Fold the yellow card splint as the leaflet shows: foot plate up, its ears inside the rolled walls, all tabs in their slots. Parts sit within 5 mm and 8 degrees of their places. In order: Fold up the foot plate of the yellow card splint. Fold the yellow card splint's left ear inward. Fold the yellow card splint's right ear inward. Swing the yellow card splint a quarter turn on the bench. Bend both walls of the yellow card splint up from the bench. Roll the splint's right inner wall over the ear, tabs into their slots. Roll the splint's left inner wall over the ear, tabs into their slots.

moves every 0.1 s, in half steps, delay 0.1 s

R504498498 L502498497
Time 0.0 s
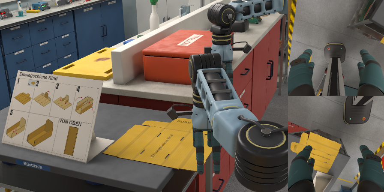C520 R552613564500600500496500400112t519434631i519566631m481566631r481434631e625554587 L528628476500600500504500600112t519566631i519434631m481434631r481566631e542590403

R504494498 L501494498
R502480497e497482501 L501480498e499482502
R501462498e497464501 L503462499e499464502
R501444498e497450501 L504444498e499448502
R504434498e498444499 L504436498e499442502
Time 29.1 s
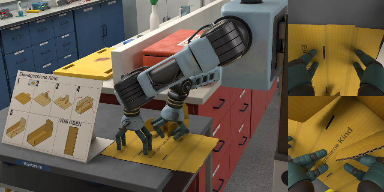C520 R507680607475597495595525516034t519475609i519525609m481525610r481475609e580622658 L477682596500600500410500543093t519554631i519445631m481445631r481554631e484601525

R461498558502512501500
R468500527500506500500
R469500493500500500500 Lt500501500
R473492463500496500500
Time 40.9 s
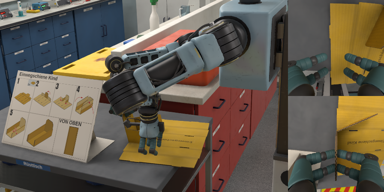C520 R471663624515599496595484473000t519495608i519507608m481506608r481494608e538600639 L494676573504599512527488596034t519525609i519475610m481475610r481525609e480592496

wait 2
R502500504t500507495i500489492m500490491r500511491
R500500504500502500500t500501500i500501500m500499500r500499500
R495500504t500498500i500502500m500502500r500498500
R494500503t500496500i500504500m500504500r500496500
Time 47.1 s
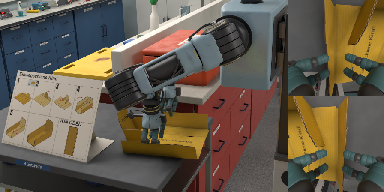C520 R512673644496599488529513595030t519475609i519521604m481521604r481475610e586605675 L497673585504599512529487595030t519525609i519479604m481479604r481525609e480594508

R489502459481500505500i500501504m500501504 L513500538519500495500i500498504m500498504
R492504463477500507500i500502505m500502505 L512504535523500493500i500497505m500498505
R492506467477500507500i500504506m500504506 L511506529523500493500i500496506m500496506
R493508473478500506500i500506506m500506506 L509508524520500493500i500495506m500495506
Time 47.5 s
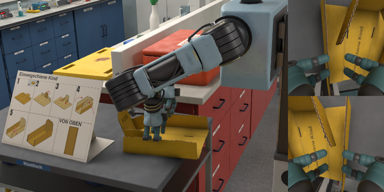C520 R510672638493597478528523593028t519475609i519519605m481519605r481475610e585607674 L499672592507597522529477593029t519525609i519480605m481480605r481525609e480595509

R494510478481500505500i500507506m500507506 L508510518519498495500i500494507m500493507
R497510485484500504500i500508506m500508506 L505510512515498495500i500493506m500492506
R502506504495500501500i500509506m500509506 L500506493505500499500i500492506m500491506
R509502524504500498500i500510507m500510507 L494504475495500501500i500490506m500490506e495488488
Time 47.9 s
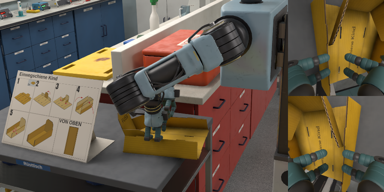C520 R509672635491595469528532591029t519475609i519520607m481520607r481475610e586607673 L500672595509595531528468591029t519525609i519480607m481480607r481525609e481597507

R514504539514500496500i500511507m500511507 L489504459486500504500i500489506m500489506
R517508550517500494500i500511507m500512507 L486508450483500506500i500489506m500489506
R518514552515500495500i500512506m500512506 L484512444484500504500i500488506m500488506
R519516555509500496500i500512506m500512506 L483516441489500503500i500489506m500489506
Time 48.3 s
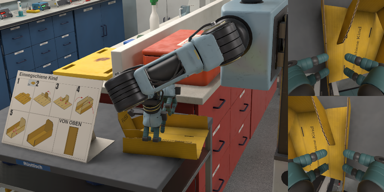C520 R511671641493597476528525593031t519475609i519522609m481522608r481475610e587606675 L498671589507597524528475593032t519525609i519477608m481477608r481525609e480594505

R521516559501500498500i500511505m500511505 L484514440498500499500m500490506
R519516558495500501500 L484514440505500499500
R518528543489500503500i500506502 L491528453509500496500i500497501m500497501
R516544516491500504500i500498498m500498497 L502546473511500497500i500503497m500504496
